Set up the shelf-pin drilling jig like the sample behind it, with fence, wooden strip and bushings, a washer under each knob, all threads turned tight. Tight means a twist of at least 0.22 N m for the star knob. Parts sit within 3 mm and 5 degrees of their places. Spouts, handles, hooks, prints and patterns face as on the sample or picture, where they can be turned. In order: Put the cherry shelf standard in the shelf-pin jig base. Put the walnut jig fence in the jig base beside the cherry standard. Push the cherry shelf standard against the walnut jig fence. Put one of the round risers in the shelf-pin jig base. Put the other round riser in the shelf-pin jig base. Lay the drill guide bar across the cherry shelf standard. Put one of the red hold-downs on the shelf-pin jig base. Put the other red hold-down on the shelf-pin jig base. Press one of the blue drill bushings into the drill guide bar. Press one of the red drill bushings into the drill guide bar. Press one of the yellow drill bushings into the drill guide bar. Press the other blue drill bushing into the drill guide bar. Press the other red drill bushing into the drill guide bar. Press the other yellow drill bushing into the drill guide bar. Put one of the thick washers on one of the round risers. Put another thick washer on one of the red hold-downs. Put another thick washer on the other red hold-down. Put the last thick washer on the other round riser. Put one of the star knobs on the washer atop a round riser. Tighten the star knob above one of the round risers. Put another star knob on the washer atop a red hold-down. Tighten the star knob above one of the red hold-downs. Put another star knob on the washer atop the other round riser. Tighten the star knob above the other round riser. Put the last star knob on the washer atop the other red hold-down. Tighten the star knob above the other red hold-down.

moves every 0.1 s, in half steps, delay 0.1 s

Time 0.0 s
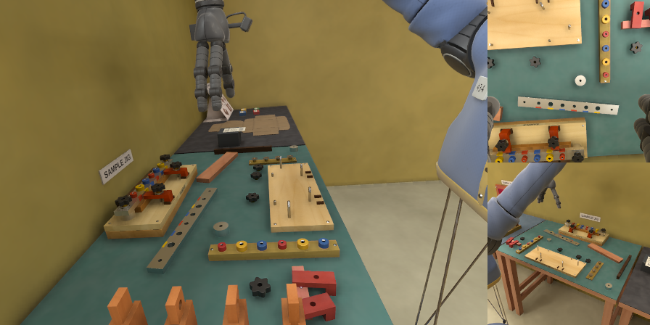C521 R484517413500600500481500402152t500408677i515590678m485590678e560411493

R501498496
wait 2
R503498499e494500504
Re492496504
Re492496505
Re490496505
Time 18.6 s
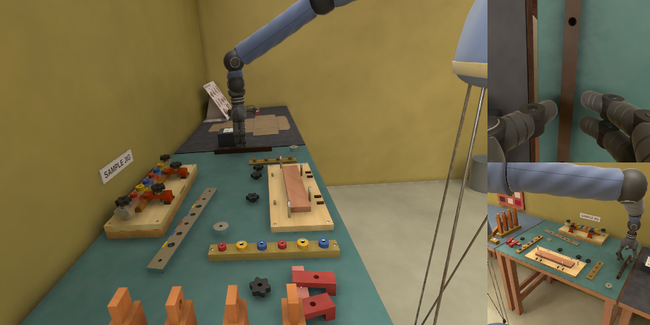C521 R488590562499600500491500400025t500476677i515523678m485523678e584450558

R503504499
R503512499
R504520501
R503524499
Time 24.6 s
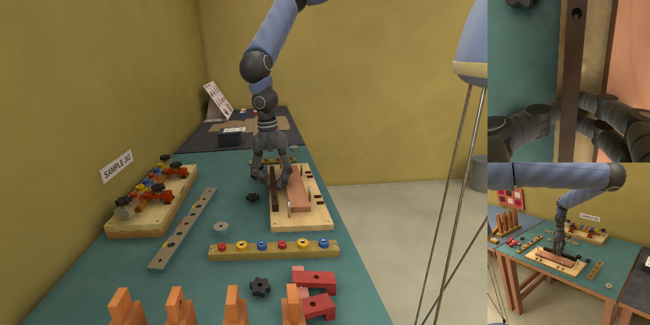C521 R514594451503600499600497494011t500483676i515517678m485517678e550449533

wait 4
R503496499t500519492i500484494m500484494
Rt500505499i500496499m500496499
Rt500499500i500501500m500501500
R501496496t500498500i500502500m500502500
Rt500497499i500503499m500503499
Rm500503499
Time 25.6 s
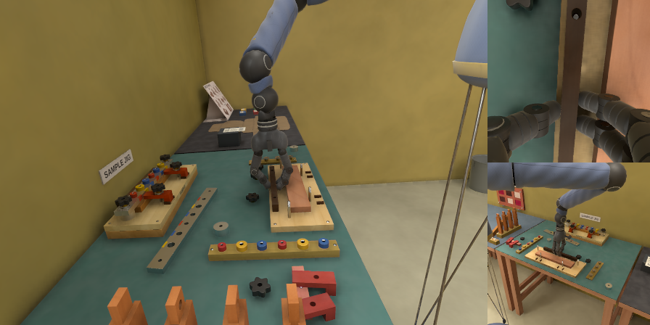C521 R514594450503600499600497494017t500480676i515519678m485519678e550449534

Rt500498500i500502500
R503494499t500496500i500504500m500504500
R503482499t500493501i500507501m500506501
R505468498501500503500m500506501
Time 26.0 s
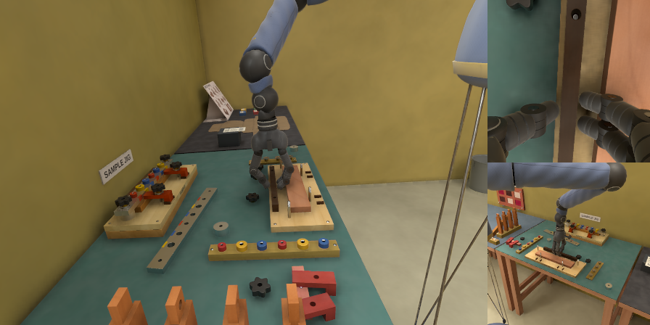C521 R514593451503600499600497494023t500477676i515522678m485522677e550449534

R527458495502500511500
R549456494503500520500i500502500m500502500
R566466494503500527500t500499500
R573480492502500529500e546506538
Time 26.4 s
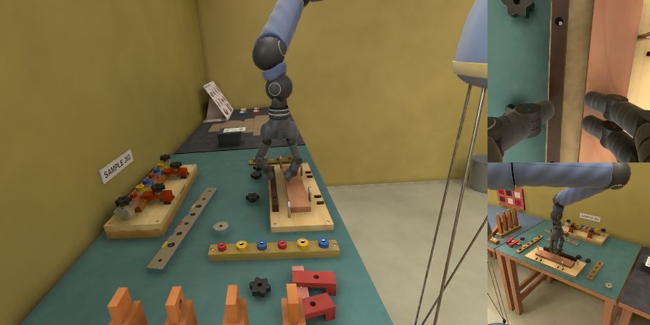C521 R520585450492600500599508494033t500472677i515527678m485527678e555446538

R570496494502500529500
R562504493503500527500
R547512494501500520500e542544524
R527516495500500511500e541546523
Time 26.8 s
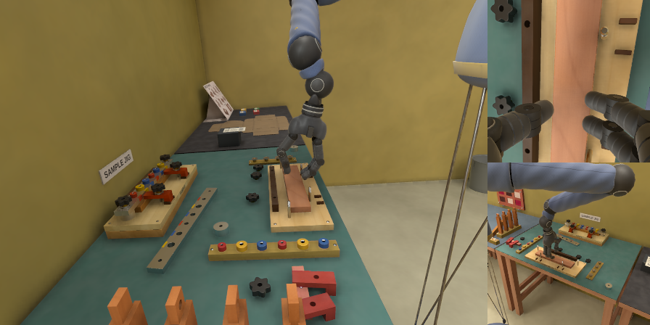C521 R534585449472596502596528495034t500471677i515527678m485527678e563450544

R514510497501500504500e530532517
R505502498501500503500e516512510
hold
hold
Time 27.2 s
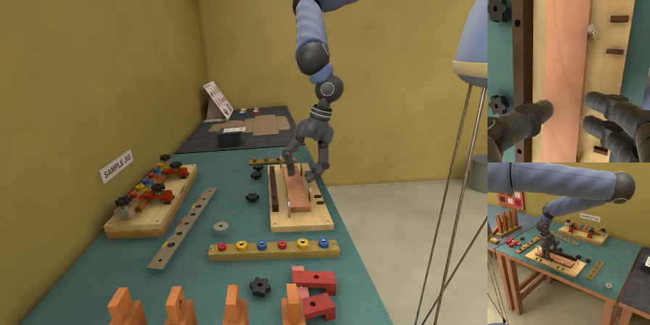C521 R536587449468595503595532494034t500471677i515528678m485527678e567456546

R503510497
R503520497498500499500
R499524497
R492520499
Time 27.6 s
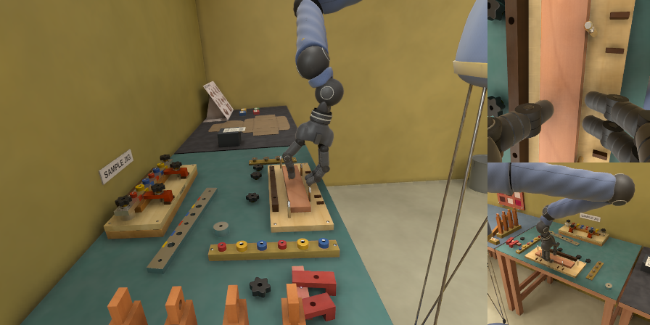C521 R536591449469595502595531494034t500471677i515528678m485527678e568459547

R484512498
R475502497
R473496499
R473496499
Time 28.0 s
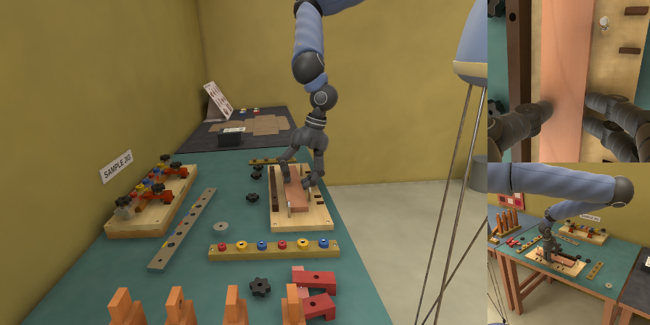C521 R532593450469595502595531494034t500471677i515528678m485528678e568460546

R479496499
R487496500
R492496499
R494498498
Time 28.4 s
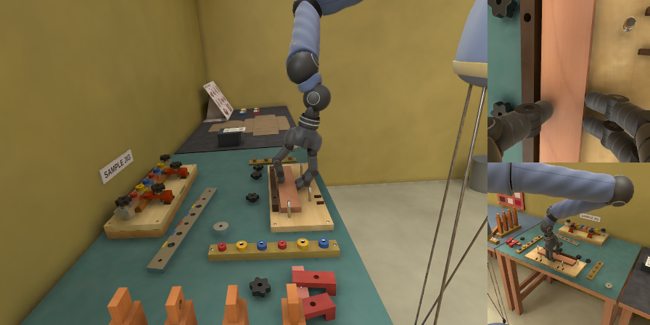C521 R528593450469595502595531494034t500471677i515528678m485528678e567459546

R497498497e500494500
Re502496501
hold
hold
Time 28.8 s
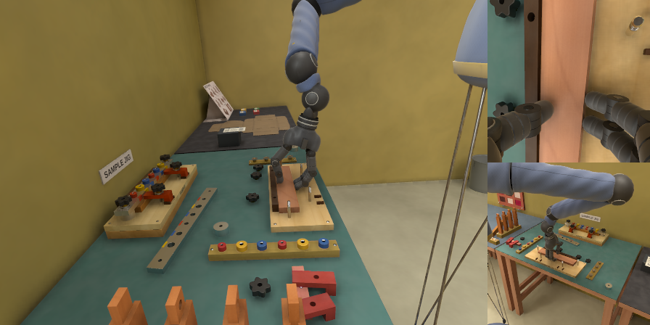C521 R527593450469595502595532494034t500471677i515528678m485528678e566458545

R507478498t500496500i500503500m500503500
R514458503502500501500
R516442527501498498500t500497500m500503500
R516438557500496494500e575444552
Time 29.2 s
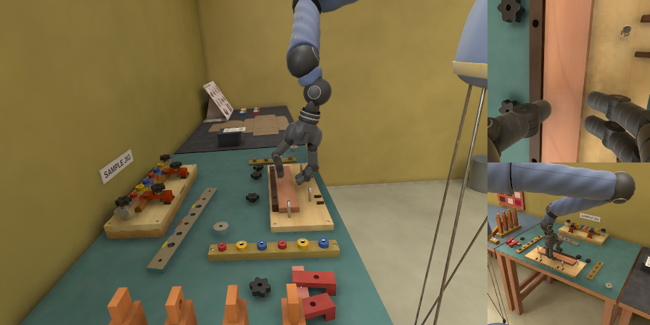C521 R529587451468595502595532495040t500468677i515530678m485530678e567456546

R518448585501496492500e601444562
R520464597502496490500
R520476603500494489500
R518484604499494491500
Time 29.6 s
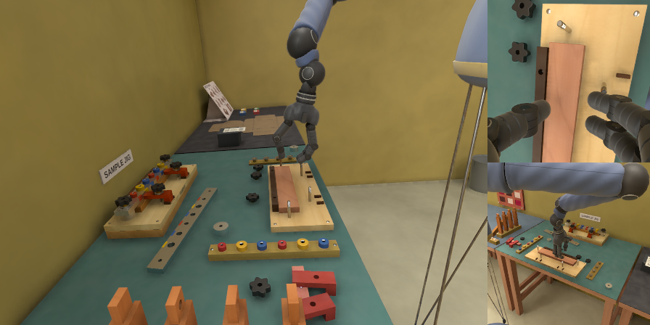C521 R532578470474597501597526498041t500468677i515531678m485531678e586445559

R519488605501494492500e619484541
R519492605502494490500e604484531
R519496605502494490500e597490526
R519500605502494490500e596508522
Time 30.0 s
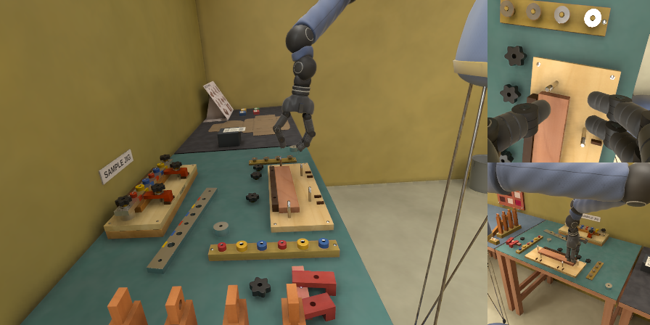C521 R536576494481598499598519503041t500468677i515531678m485531678e611441568

R521502606502494490500e590518516
R523506608502494490500e574506512
R521508606503494491500
R518510602503494491500
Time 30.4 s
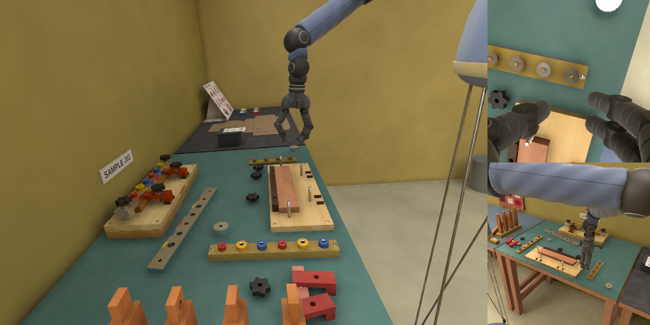C521 R542578520489599499599511508041t500468677i515531678m485531678e633443572

R518516602503494491500
R520524603503494491500
R520532597503494492500
R517538587503496492500e500506500
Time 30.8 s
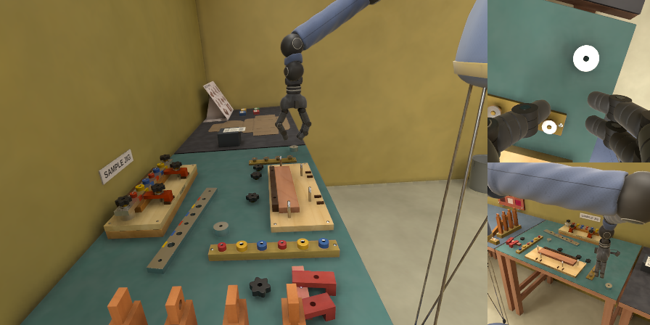C521 R546583543496600500599504513041t500468677i515531678m485531678e639444572

R512538560502498494500e485504499
R505532527
R504518508
hold
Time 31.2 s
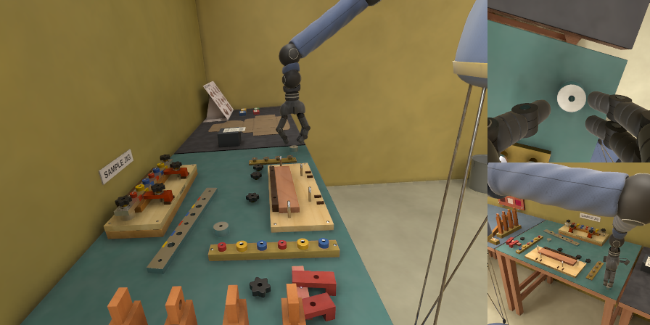C521 R547591552499600500599501514041t500468677i515531678m485531678e637445572

hold
R501496498
hold
R500508500501498498500
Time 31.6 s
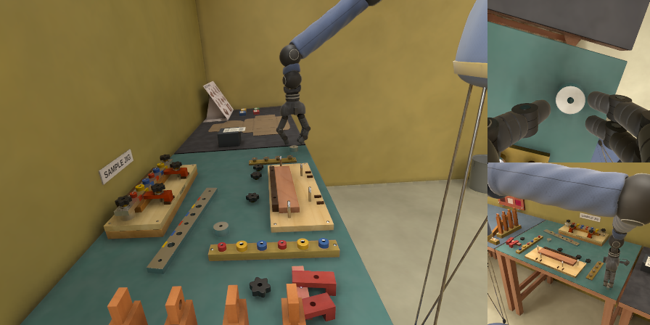C521 R547591552499600500599501514041t500468677i515531678m485531678e637445572

R501518503
R502524501
R502526501
R501520498e490514498
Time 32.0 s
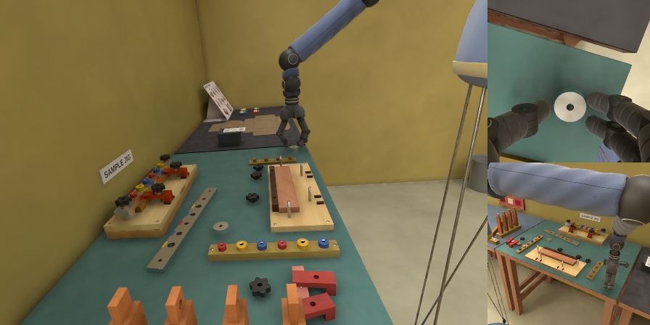C521 R547596553500600500599500515041t500468677i515531678m485531678e635446572

R501512496t500505500i500495500m500496500e496516499
R501506496t500508500i500493500m500493500e498510499
R503502499t500504499i500497499m500497499e498506499
Rt500501500i500499500m500497500
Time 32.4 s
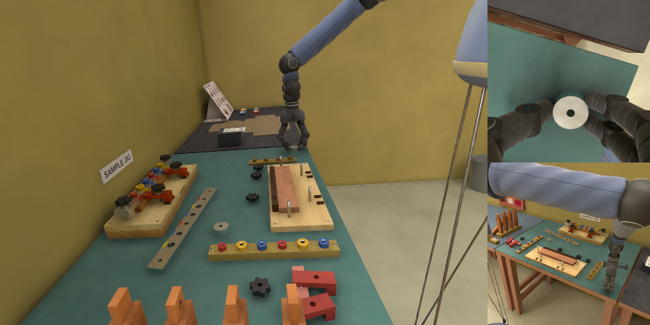C521 R547599553500600500599500515032t500472677i515527678m485527678e633448572

Rt500502500i500498500
Rt500507498i500495499m500495499
Rt500511497i500491498m500492498
R501494498t500513496i500490497m500491497
R499482496i500490497
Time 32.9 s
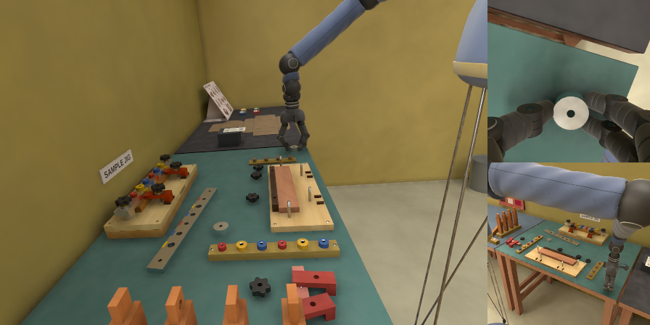C521 R547599553500600500599500515030t500474676i515527678m485525678e634448572

R497468490i500490497
R491452471t500510497i500491498m500493498
R483444447t500508497i500492498m500494498
R475446427t500510497i500491498m500493498
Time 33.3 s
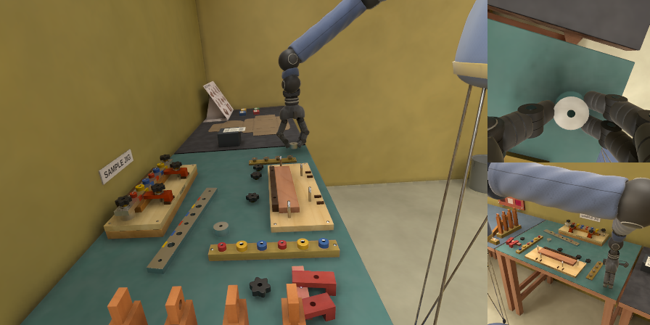C521 R546593550499600500599501515029t500474676i515526678m485525678e635447572

R469452414501498498500t500511497i500490497m500492498
R467460409t500512496e443490494
R468468407
R468472407m500491497
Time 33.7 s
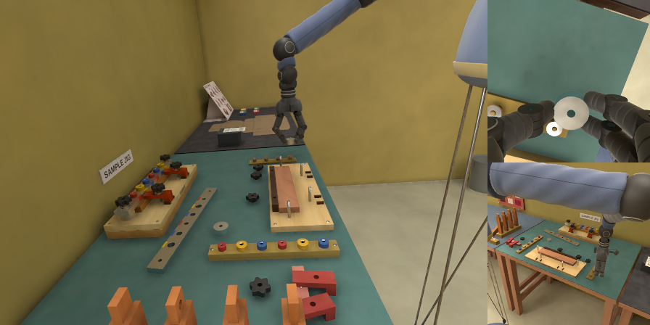C521 R539583531500600501599500516029t500474676i515526678m485525678e624445571

R467476403
R467480403
R467486403500500500500e422500480
R466492405e416502474
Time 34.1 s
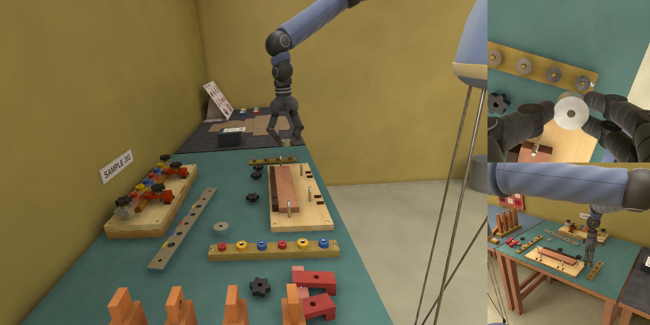C521 R532578510500600501599500516029t500474676i515526678m485525678e607445567

R467496414e426508475
R479504435e447510481
R489510460t500509497i500491497m500493498e467512486
R496508482t500507498i500492498m500494499e489508496
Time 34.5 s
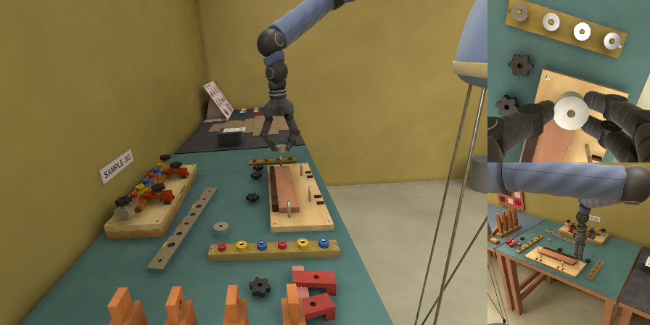C521 R526579495500600501599500516029t500474676i515526678m485525678e595446562

Re500504500
Rt500508498i500493498
Rt500509497i500492498m500494498
R501496496t500510497m500493498
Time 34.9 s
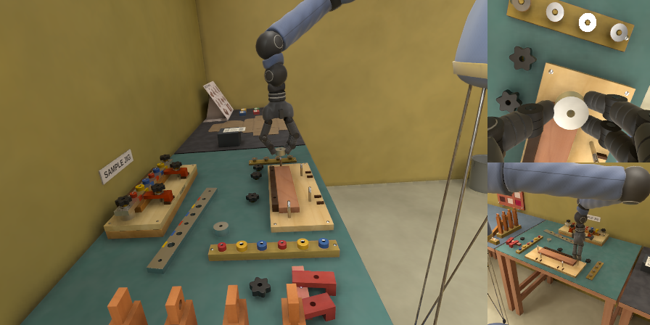C521 R525580493500600501599500516029t500474677i515526678m485525678e593447562

Rt500511496i500490497m500492497
R501500496t500512496
R501504496
R499506496498500499500m500492497
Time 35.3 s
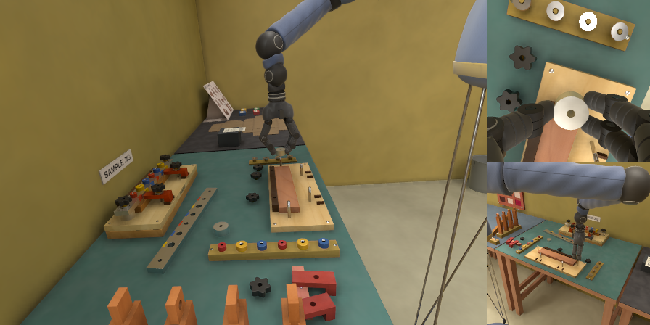C521 R525581493500600501599500516029t500474676i515526678m485525678e592447561

R499508496
R501508496
R501508498
R501508498
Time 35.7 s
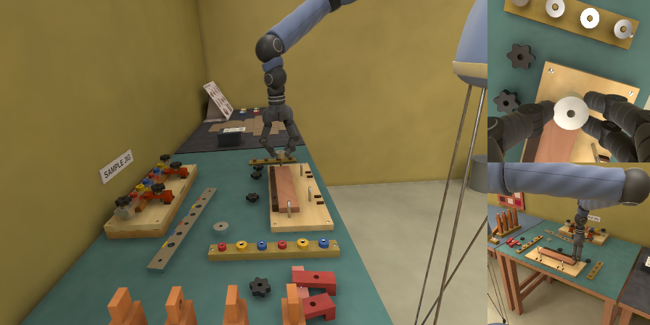C521 R525583492500600500599500516029t500474676i515526678m485525677e592448561

R503508497
R503508497
R503508499
R501508498
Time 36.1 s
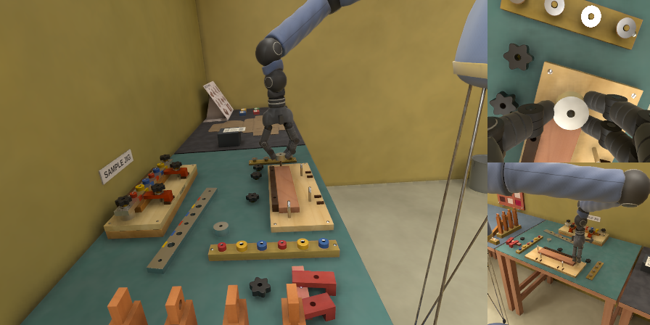C521 R525585493500600500599500516029t500474676i515526678m485525677e592449561

R501508496
R501508496
R501496498
hold
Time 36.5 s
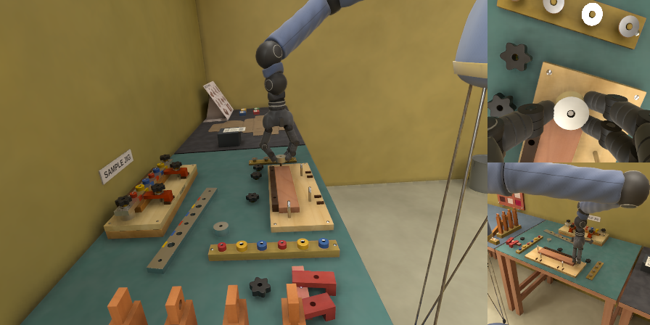C521 R525587493500600500599500516029t500474676i515526678m485525677e591450561

hold
hold
hold
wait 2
R501502498
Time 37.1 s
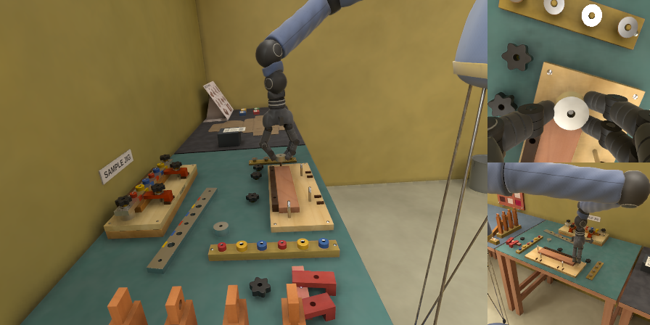C521 R525586493500600500599500516029t500474676i515526678m485525677e591450561

R501506498
R501508498
R501508498
R503508499
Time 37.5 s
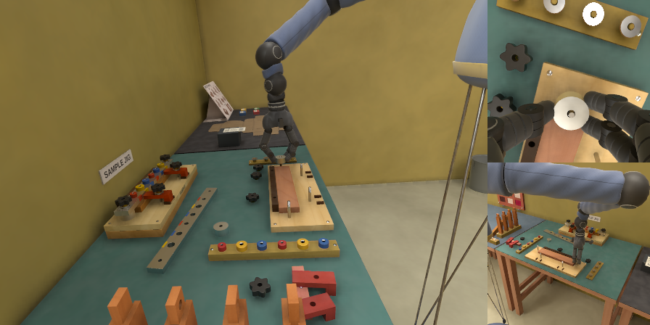C521 R524588493500600500599500516029t500474676i515526678m485525677e591451561

R503508497502500501500
R503508497
R501508498
R501506498
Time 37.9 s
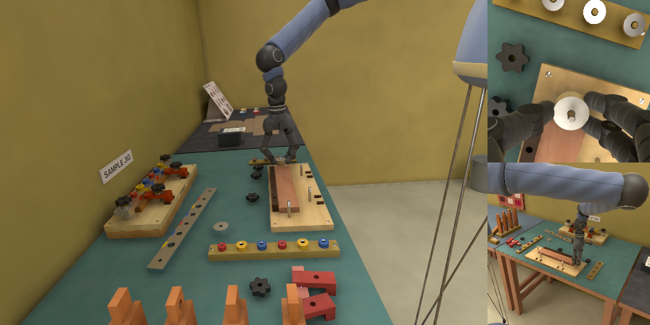C521 R524591493500600501599500516029t500474676i515526678m485525677e590453560

R503506499
R503508499
R501508498
R501508496
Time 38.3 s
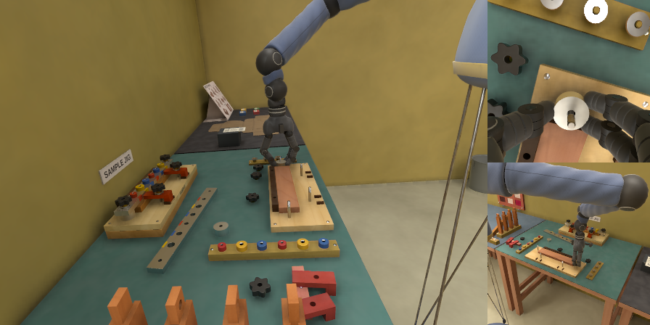C521 R524593493500600501599500516029t500474676i515526678m485525677e590454560

R501506496
R501502498
hold
R503498499501502498500
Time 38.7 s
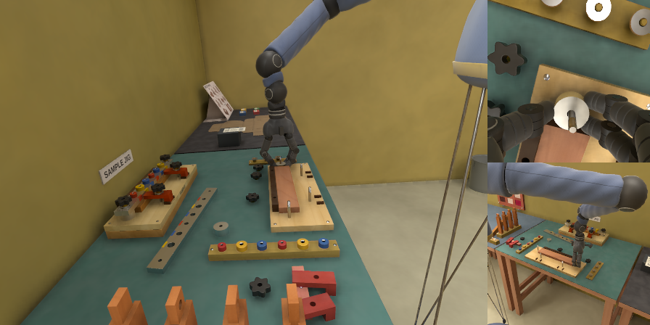C521 R524595493500600501599500516029t500474676i515526678m485525677e589455560

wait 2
R501496496t500508498i500493498m500494499
Rt500502500i500498500m500498500
Rt500499500i500501500m500501500
R501496498t500498500i500502500m500502500
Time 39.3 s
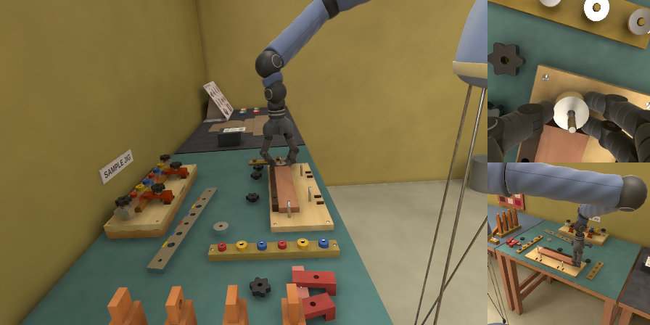C521 R525595493501600501599499515030t500474677i515527678m485525678e589455559

R501496498t500497500i500503500m500503500
hold
hold
Rt500498500m500501500
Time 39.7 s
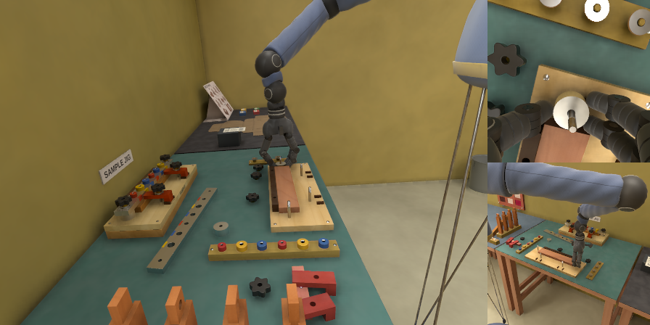C521 R524594493501600501599499515036t500471677i515530678m485528678e589454559

R501486496t500497500i500501500m500502500
R501466496m500502500
R495444485500502500500m500502500e497472501
R483426464500504500500
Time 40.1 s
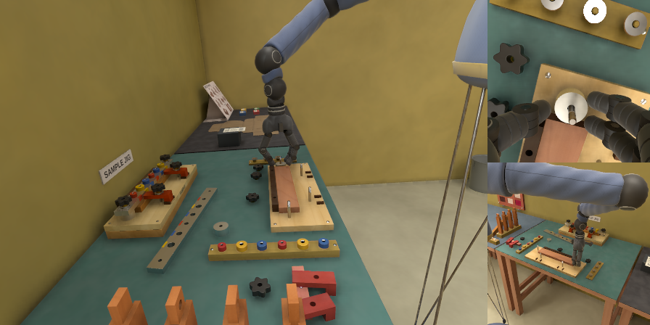C521 R524590492501600501599499515040t500468677i515530678m485530678e590453560

R467424439500506500500m500501500
R456440420500508500500
R450460410501510498500
R447474404500512500500e411498447
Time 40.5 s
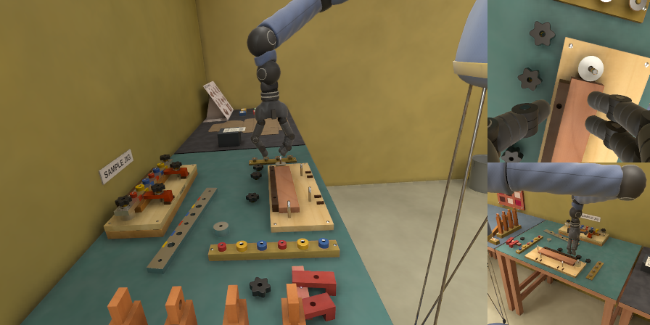C521 R517576479500600500600500509041t500468677i515531678m485531678e581447556

R447484404500512500500e412502443
R448490403500512500500e414504439
R448496403500512500500
R446500402499512502500
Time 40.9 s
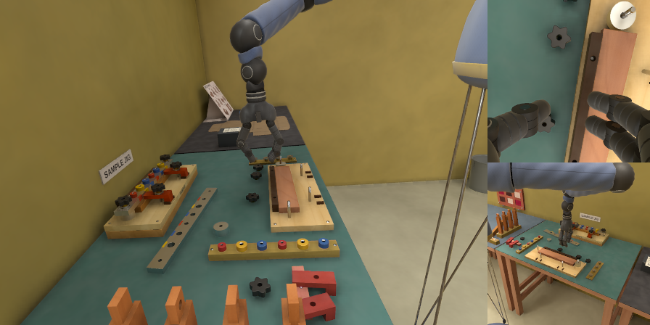C521 R503574455501600500600499499041t500468677i515531678m485531678e556448539

R446506402499510502500
R448510403501510503500e427520425
R448514403501512503500e427516418
R448518403499512502500
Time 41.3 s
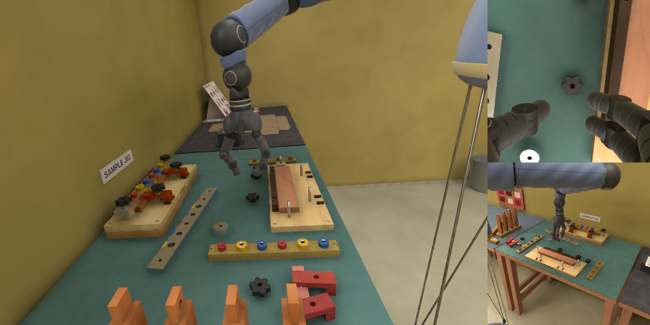C521 R493576437500600501600500492041t500467677i515531678m485531678e543451526

R447522404499512502500
R449524407499510502500
R450530410499510502500
R452538415499510502500
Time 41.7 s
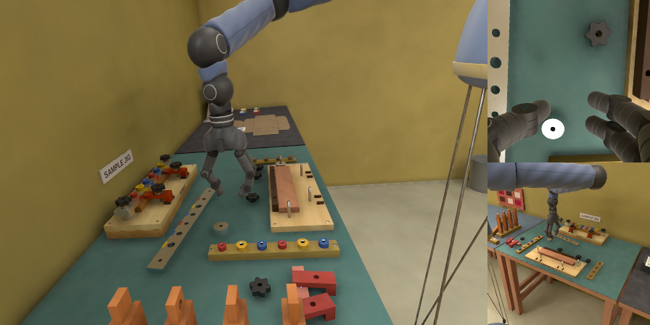C521 R481581417501600500599499483041t500467677i515531678m485531678e529456508

R463540431501508503500
R480538456501506503500e481526453
R491526478
R498510493
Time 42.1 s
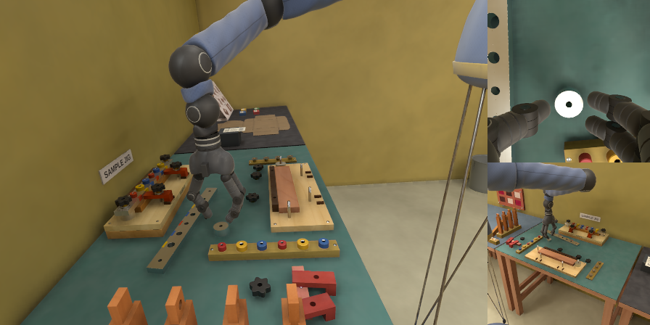C521 R474590404500600501597500478041t500467677i515531678m485531678e522463492

hold
hold
hold
R501508496499500502500
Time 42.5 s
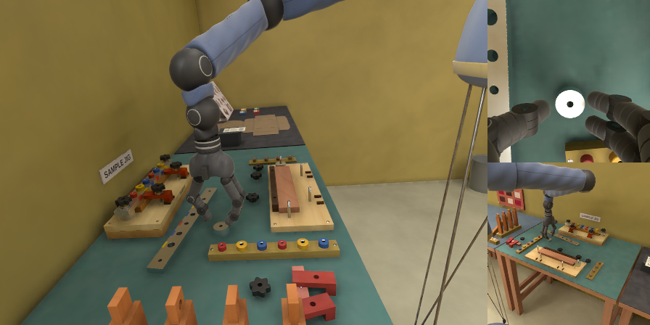C521 R474591404500600500597500478041t500467677i515531678m485531678e521464491

R502518494
R501526496
R501526498
R501520498
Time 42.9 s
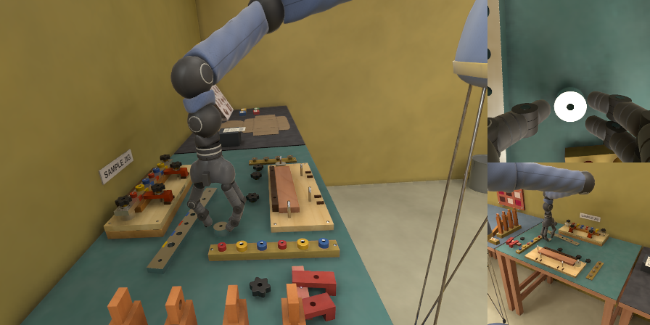C521 R474596403499600500597501478041t500467677i515531678m485531678e522468490

R503514499t500505500i500495500m500496500
R503508499t500511500i500494500m500489500
Rt500507500
R501498498t500502500i500498500m500495500
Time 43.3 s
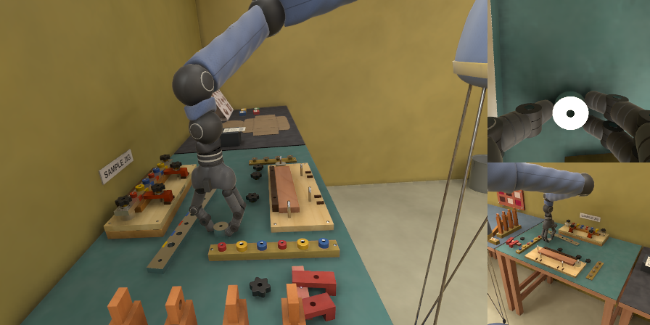C521 R474599403499600500597501478031t500473677i515527679m485526678e522469490

Rt500504499i500496499m500499499
Rt500509497i500493498m500496498
Rt500513495i500490497m500493497
R503496499t500513495i500490497m500491497
R505482498t500513496i500489497m500491497
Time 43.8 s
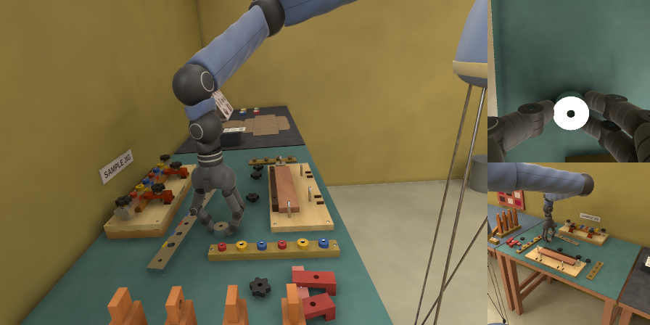C521 R474599403499600500597501478029t500474676i515526678m485525678e522469490

R511464498499500502500t500512496
R534446500499502502500
R560436505500504500500
R583438507500506500500e515464541
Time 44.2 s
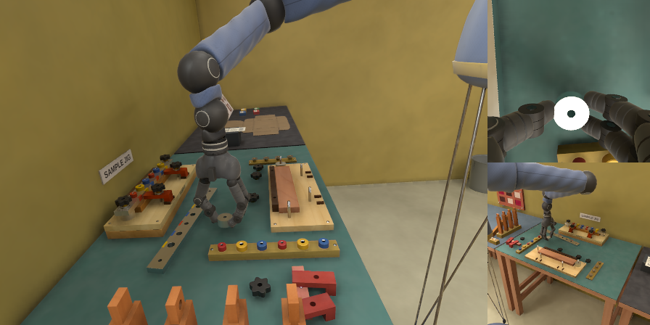C521 R479591404498600500597502477028t500475676i515526679m485525678e523466494

R597448508501508498500e509440535
R604458508501508498500e510448531
R606464506501508498500e517472536
R608478507501508496500
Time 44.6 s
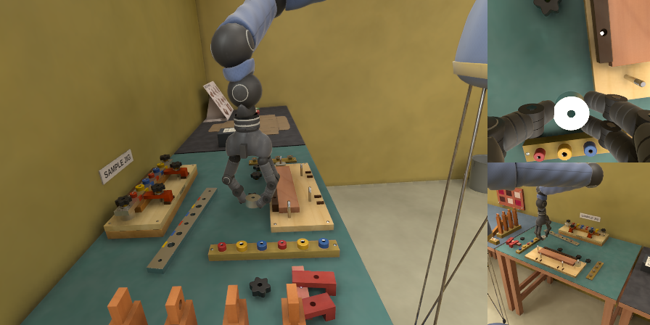C521 R499580406497600500596503471028t500475676i515526679m485525678e526455502

R602486507501508498500e514488526
R576500506499506497500e505472510
R550510503e501482503
R524510498501502498500e501500503
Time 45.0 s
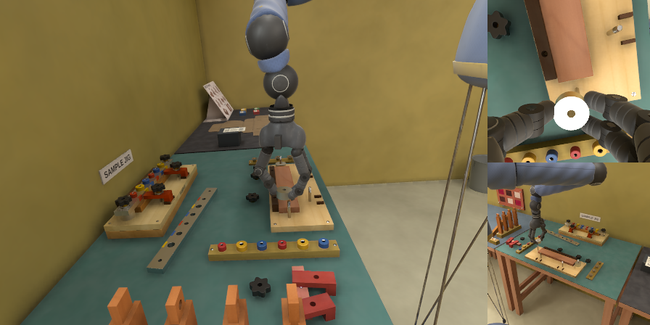C521 R519580408498600499594502467028t500475676i515526679m485525678e528451506

R508502496501502498500
hold
hold
hold
